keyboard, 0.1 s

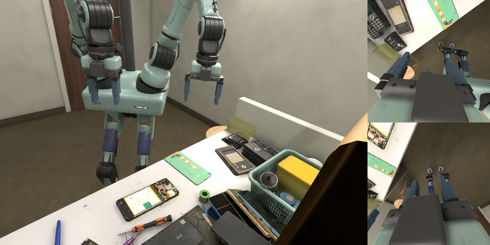R -211 270 588, 1 100 -3, -100 1 3, 54. L 84 288 683, -1 100 -2, -100 -1 7, 94. Camera 477, 4 49 87, 100 -8 0

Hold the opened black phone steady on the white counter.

R> d5 f5 s6 k3 q1 l1 x26 L> a4 f3 s11 k2 e2 j1
